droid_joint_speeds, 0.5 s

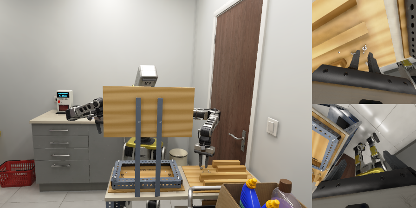R joints 74 58 -53 134 -70 105 -79, 280 -181 194, -11 16 -98, -39 -92 -11, 110. L joints 100 96 -108 112 -94 83 -5, 318 461 66, 0 0 -100, -36 -93 0, 24. Torso joints 432. Base. Camera 1503 411 631, -96 -20 -17, -21 98 3

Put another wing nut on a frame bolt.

[0.00, 0.00, 0.00, 0.00, 0.00, 0.00, 0.00, 0.00, -0.12, -0.04, -0.10, -0.03, -0.06, -0.21, 0.03, 0.78, 0.000, 0.000, 0.000, 0.000]
